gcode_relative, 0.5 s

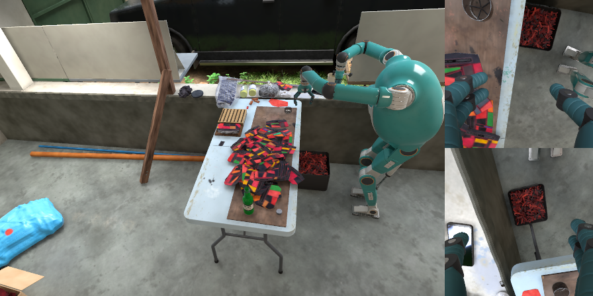R 363 -248 166, 0 0 -100, 0 100 0, 126, tips 0 -75 146, 12 74 147, -12 74 147. L 560 -17 164, 1 0 -100, -97 -26 -1, 80, tips 0 49 145, 12 -48 147, -12 -48 147. Base. Camera 316 1735 1312, 35 -67 -66, -92 -37 -11

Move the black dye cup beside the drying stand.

T2 G91 G1 X0.0 Y0.0 Z0.0 A0.0 B0.0 C0.0 S80.1
M100 (base) 12.7 10.7 -1.8
